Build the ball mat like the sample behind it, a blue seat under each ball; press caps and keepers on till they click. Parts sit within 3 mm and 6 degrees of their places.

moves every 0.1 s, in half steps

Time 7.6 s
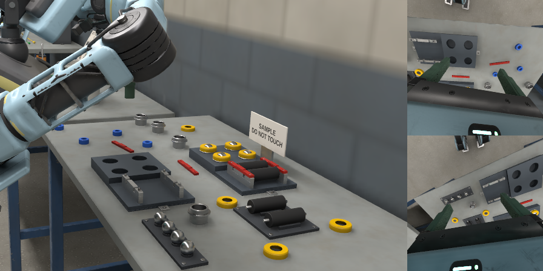C517 R460568549501600501471499596110e475532475 L435578633500600500471500596110e367533666

hold
R502506491
R507516476498500502500
R514532452
R523548426
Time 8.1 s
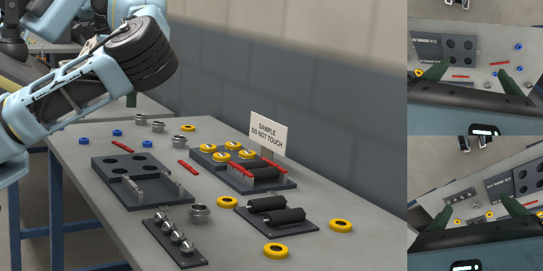C517 R462573542500600500471500596110e477535470 L435578633500600500471500596110e366533666

R526558411
R527560406e501548402
R529560408e491546402
R527562408
R527562406
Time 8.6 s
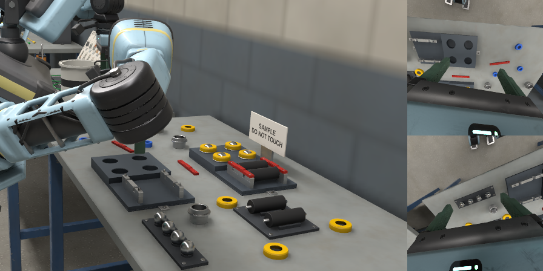C517 R470590516500600501471499596110e477549442 L435578633501600500471500596110e366533666

R529562406
R529560406
R527560406
R527562408
R527562408
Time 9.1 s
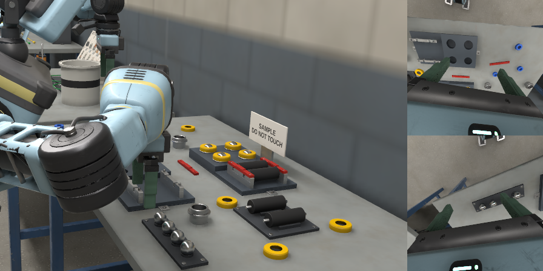C517 R478607490500600501471499596110e464566417 L435578633500600500471500596110e366533666

R524556413
R522550424
R518538441
R512524461
R506512480
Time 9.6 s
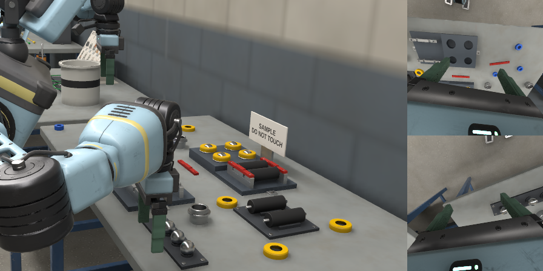C517 R483618474500600500471500596110e450574405 L435578633500600500471500596110e366533666

hold
hold
hold
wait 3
L499500504
L496500509498498498500
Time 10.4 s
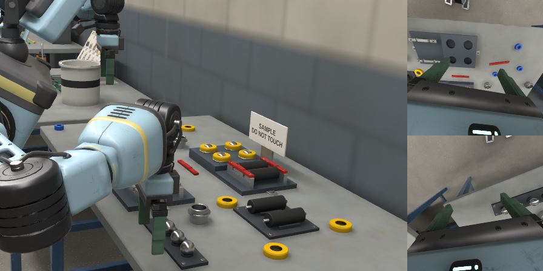C517 R483618473500600500471500596110e449574404 L435578634501600500471500596110e366533666

L492498512
L491500514498498498500e482508504
L491500516498498498500e478506503
L488500519495498497500e477514505
L486500521495498497500e473520510
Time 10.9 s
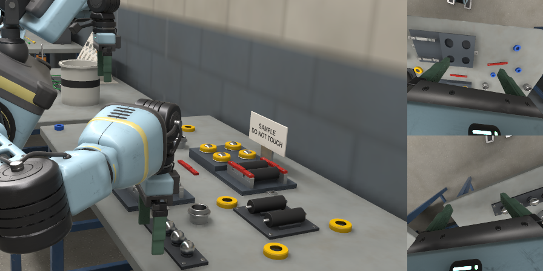C517 R483618473500600500471500596110e449574404 L432578638503600496469505595110e361536667

R500500500 L485504524495496497500e473524510
Re500494500 L483506524493498495500e470528511
L483506524491498496500e470534513
L483508524491498496500e472536512
L483512524491500496500e472540512
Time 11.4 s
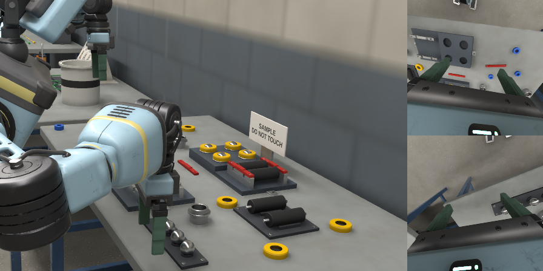C517 R483618473500600500471500596110e449574404 L428580645507599488468513594110e353545671

L484514520489502494500e474544512
L485518516487504495500e478550513
L488520513487506495500e484554514
L492522510487508495500e488556513
L497526505486512493500e494556511
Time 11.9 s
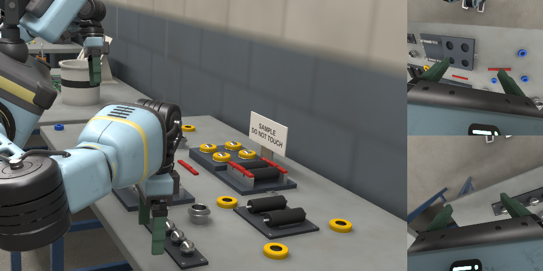C517 R483618473500600500471500596110e449574404 L425586648512596475474527593110e348559674

L500526498486514493500e501560512
L504526491486516493500e511562512
L509528486486520493500e521562514
L516526478486522493500e527564511
L521524473488526492500e539560510
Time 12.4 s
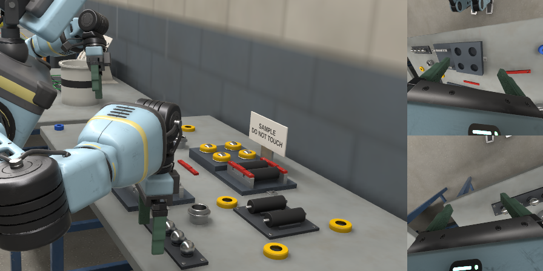C517 R483618473500600500471500596110e449574404 L427593644513591460495541591110e352576678

L525524466489528494500e551556508
L532522460489528494500e564552505
L541526454487526499500e576552500
L551532450489518506500e589552495
L558536447491510514500e598544489
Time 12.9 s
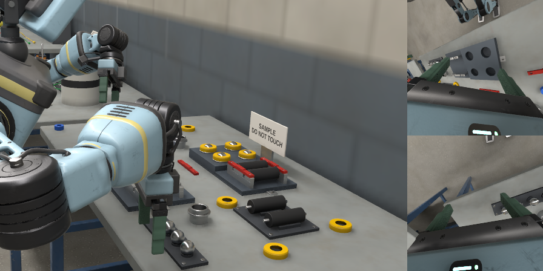C517 R483618473500600500471500596110e449573404 L439600632502586449514550585110e371591678

L561538442492506520500e601538483
L558538434496506521500e601528476
L556538429503506522500e605524467
L553532425507506521500e604514461
L551528422510506520500e601502456
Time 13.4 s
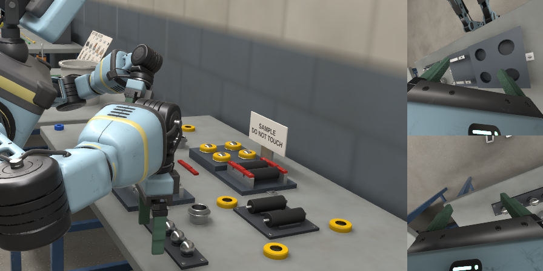C517 R484618473500600500471500596110e449574404 L454610613481585451509551585110e400599671

L552522419512504518500e600492450
L558516416513502514500e597484445
L563510413512496510500e590476442
L567504412510492508500e581470440
L567502412509490504500e576464435
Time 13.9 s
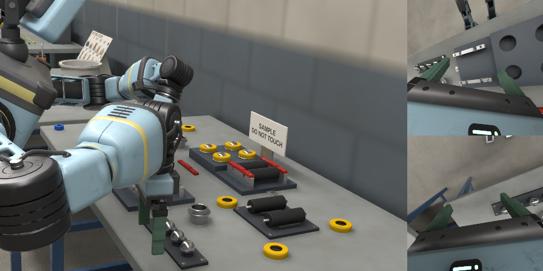C517 R483618473500600500471500596110e449574404 L471613589471587460501542591110e426594655

L564502415513488501500e568460434
L559502420515488501500e561458432
L553502423516488499500e553458431
L550502428518486496500e543456434
L545504435517486494500e537456435
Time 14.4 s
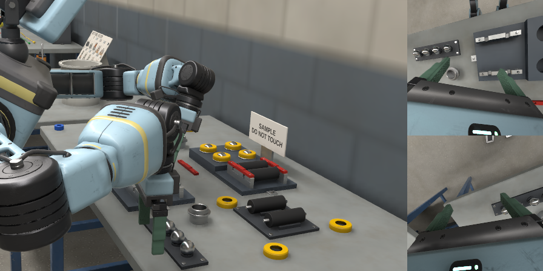C517 R484618473500600500471500596110e449574404 L486613568475593471490527596110e442582636

L543502442517488492500e531456436
L540502448519488492500e523460438
L537500455518488490500e522462438
L534498460516488490500e515464444
L529500465516488490500e509466449
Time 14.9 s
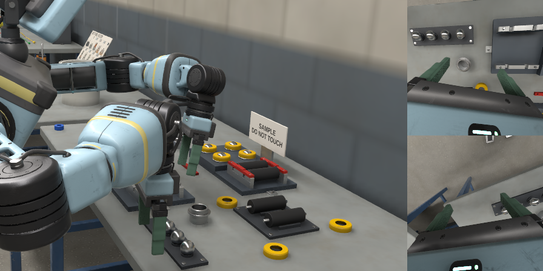C517 R483618473500600500471500596110e449574404 L497614555485598486480511597110e449571618

L528496469514490489500e506470454
L525498474514492489500e505474456
L524496478512492487500e506474460
L521496481510494490500e503482467
L517494486509494492500e500486471
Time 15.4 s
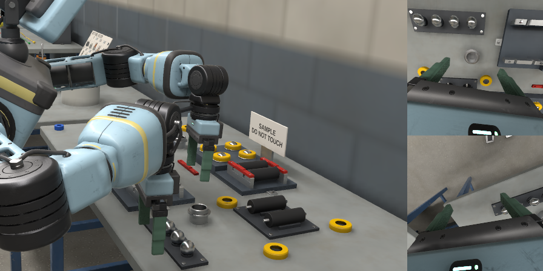C517 R483618473500600500471500596110e449574404 L503613549495600496474503596110e450564606

L514496489507496492500e501490477
L512496491505496493500e500488482
L507496494503498495500
L503498497
hold
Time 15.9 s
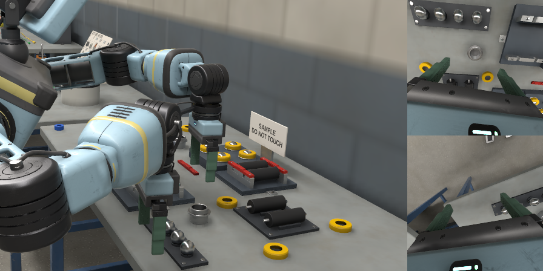C517 R483618473500600500471500596110e449574404 L505612547500600500471500596110e450562602

hold
hold
L500518498502498500460
L498538498502498500460
L498556498500500500460
L500566502500500500471
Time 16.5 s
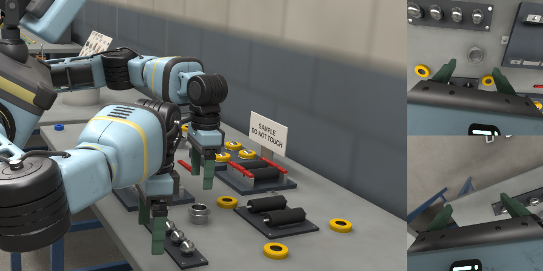C517 R483618473500600500471500596110e449574404 L505619547500600500471500596076e451565602

L500556500
L500536500
L500516498
hold
hold
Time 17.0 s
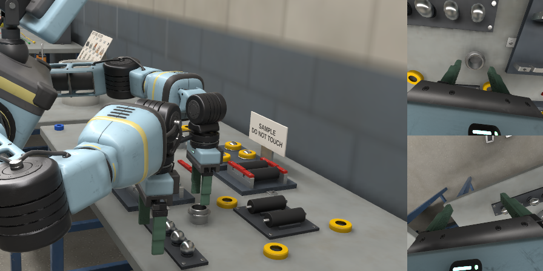C517 R483618473500600500471500596110e449574404 L505628547500600500471500596062e452571602

hold
hold
L500514500
L500526500
L498528500e500506500
L498522498
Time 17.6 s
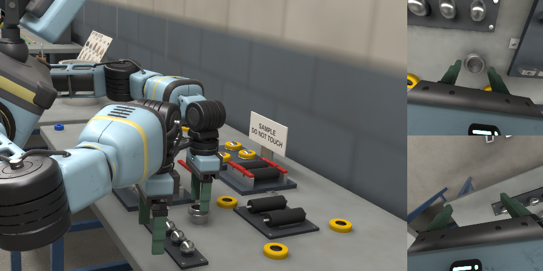C517 R484618473500600500471500596110e449574404 L505633547500600500471500596062e452572602

L500516498
L500512500500500500460
L500502500500500500460
L500500500500500500460
L500500500500500500460
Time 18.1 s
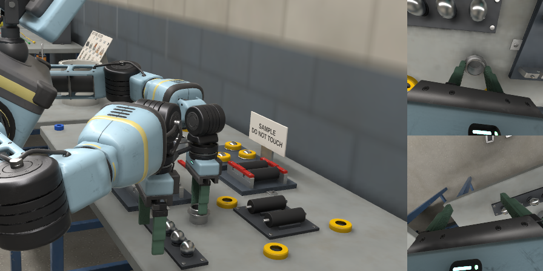C517 R483618473500600500471500596110e449573404 L505635547500600500471500596043e452573602

R500500502500500502460 L500496500500500500490
R507502513500504502460 L500478500500500500490
R516506527498512500460 L497454505498500498490
R529510551498530498460 L481428527
R542514573500548498460 L461416549
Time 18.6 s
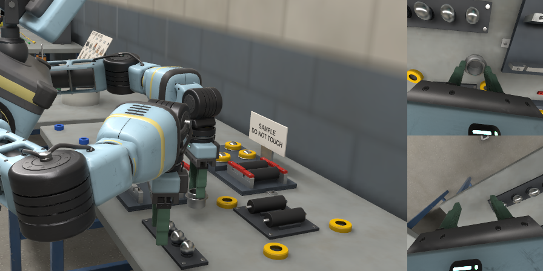C517 R488620482500600500487500599060e456572409 L502623550501600500471501596043e451568607

R549516586500558500500 L442430574
R549520586500562500500e571486573 L427458589500500502500e461464613
R541522575500554498500e557490566 L421480597e453474614
R533520558500542498500 L419492597e444488612
R520522535500526498500 L417498598e435492608
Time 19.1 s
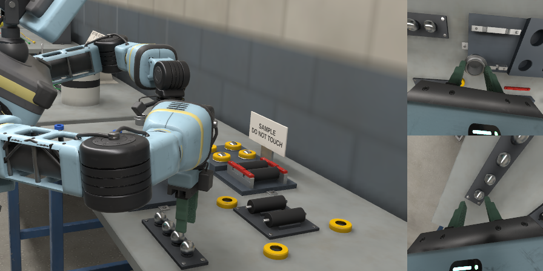C517 R499625502499600500534501594042e474571427 L482615575501600500471500596043e440560636

R510520516 L417500598e428496601
R501512506 L417498598e419500597
L417498598e411504591
R500500498 L419500597e402510586
L419500597e394512578
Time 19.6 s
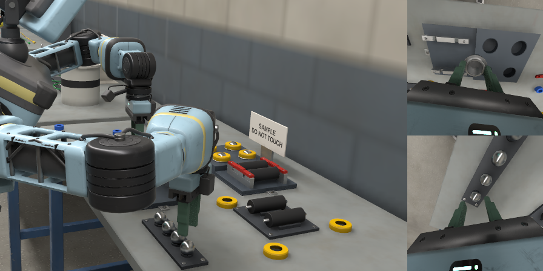C517 R500627503500600500536500593042e475572429 L460615602501600500471501596043e416561662

L417504600e383518572
L419512597e380526561
L427524587e387532547
L440534572e401532534
L463538545
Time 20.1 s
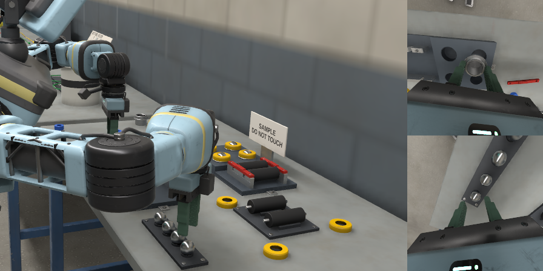C517 R500627503500600500536500593042e475572429 L441622624500600499471501596043e386568677

L483532518
L495518505
hold
hold
hold
hold
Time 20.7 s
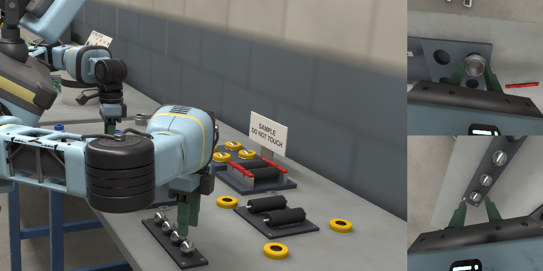C517 R500627503500600500536500593042e475572429 L439625626500600500471500596043e382570678

L504508499
L508516498
L506522499502500500500
L502524500
L498526500
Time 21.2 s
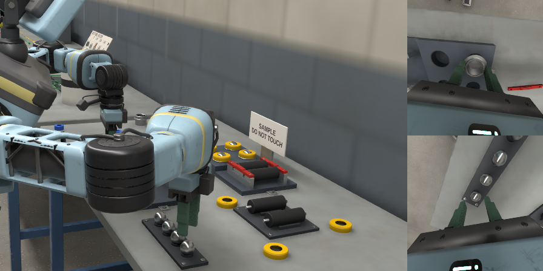C517 R500627503500600500536500593042e475572429 L440629625500600501471499596044e384571678

L502532502
L505532503
L505536503498500500512
hold
hold
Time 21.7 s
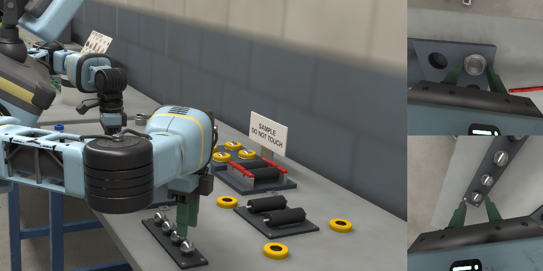C517 R500628503500600500536500593042e475572429 L440633625500600500471500596056e384573678

hold
L500494500
L498474498
L497458505
L483452534
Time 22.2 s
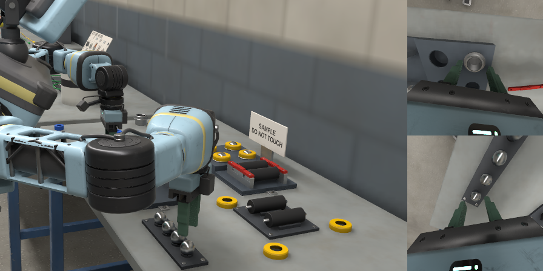C517 R500627503500600500536500593042e475572429 L440628627500600500471500596056e383572678

L465456567500500500494
L453470588
L449486595
L449496597
L449498597
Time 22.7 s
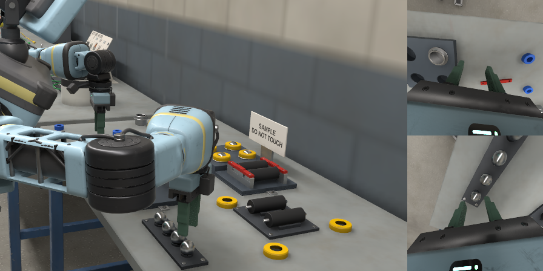C517 R500627503500600500536500593042e475572429 L427623651501600499471501596050e357576678

L447500597
L445502598
Re498500500 L447504597502500502500e439522480
L449510597e449522480
L453520588e457516481
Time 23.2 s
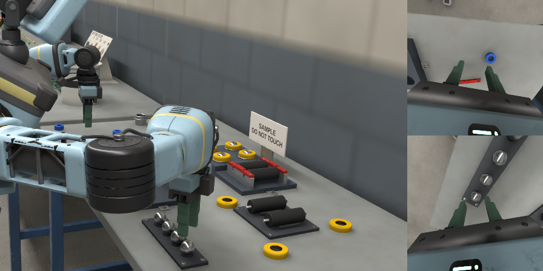C517 R500627503500600500536500593042e475572429 L413624678500600500471500596050e337582673

L459530576e466508485
L474534549e479504490
L488532521e493506495
L497518507
hold
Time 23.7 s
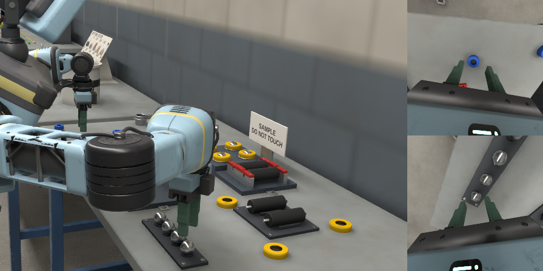C517 R500627503500600500536500593042e475571429 L408631687500600500471500596050e332583671

hold
hold
hold
L505518497
L511536496
L507538496
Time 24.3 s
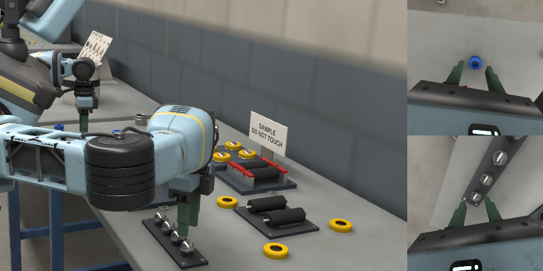C517 R500627503500600500536500593042e475571429 L409636686500600500471500596050e333583671

L502534500
L500524500
L500514500500500500460
L500506500502500500460
L500502500502500500460
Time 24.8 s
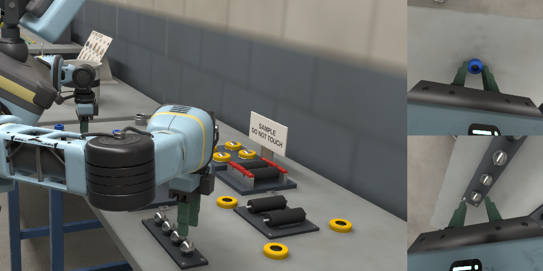C517 R500627503500600500536500593042e475571429 L410641686500600501471499596032e333583671

L500500500500500500468
L500498500
L500482500
L501460496
L512434479
